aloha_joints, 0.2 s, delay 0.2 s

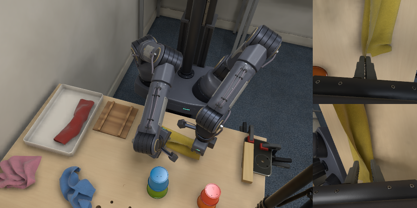R joints -42 71 -49 60 43 106 -70, 453 27 45, -61 18 -77, 74 -21 -64, 26. L joints -15 30 -4 94 -19 66 -77, 463 164 73, -9 1 -100, -99 14 9, 2. Torso joints 326. Base. Camera 1049 124 988, -63 -16 -76, -31 95 6
[-0.255, 0.528, -0.073, 1.637, -0.331, 1.157, -1.348, 0.02, -0.731, 1.242, -0.862, 1.047, 0.751, 1.844, -1.217, 0.23, 0.326, 0.000, 0.000, 0.000]

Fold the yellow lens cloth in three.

[-0.255, 0.528, -0.072, 1.638, -0.331, 1.156, -1.348, 0.03, -0.771, 1.228, -0.852, 1.113, 0.754, 1.805, -1.216, 0.23, 0.326, 0.000, 0.000, 0.000]
